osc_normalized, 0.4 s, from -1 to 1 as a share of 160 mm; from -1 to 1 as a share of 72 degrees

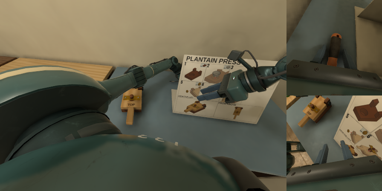R 435 48 188, -6 59 -80, 100 7 -2, 38. L 709 157 23, 42 -64 -64, -85 -53 -1, 48. Base. Head 42 48. Camera 88 53 466, 50 45 -74, 67 -74 0

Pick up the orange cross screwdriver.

[0.000, 0.000, 0.000, 0.000, 0.000, 0.000, 0.31, 0.006, -0.018, -0.015, 0.001, 0.002, 0.001, 0.12, 0.000, 0.000, 0.000, 0.000, 0.000]
